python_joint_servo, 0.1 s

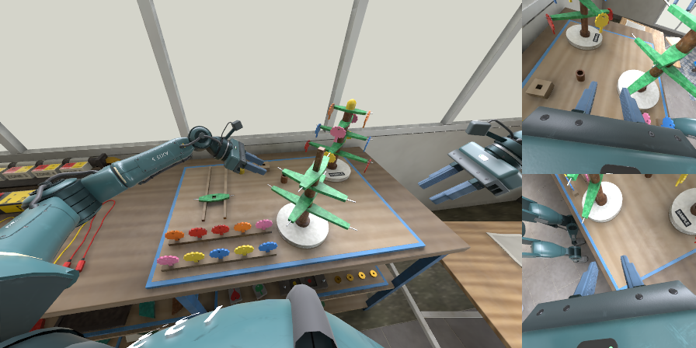R joints 80 63 -70 78 -64 93 -74, 493 -328 223, -3 55 -84, 100 4 -1, 42. L joints 61 46 -61 89 -73 51 -45, 565 114 175, 28 -79 -55, -94 -34 1, 42. Torso joints 389. Base. Camera 113 17 527, 75 16 -64, 21 -98 0
right.servo_j([1.403, 1.092, -1.215, 1.369, -1.123, 1.619, -1.292])
right.gripper.move(0.042)
left.servo_j([1.065, 0.803, -1.061, 1.545, -1.277, 0.894, -0.781])
left.gripper.move(0.042)
torso.move(0.389)
base.move(0.000, 0.000, 0.000)

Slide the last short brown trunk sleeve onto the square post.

right.servo_j([1.355, 1.099, -1.212, 1.262, -1.119, 1.576, -1.350])
left.servo_j([1.083, 0.683, -1.133, 1.402, -1.421, 0.789, -0.666])
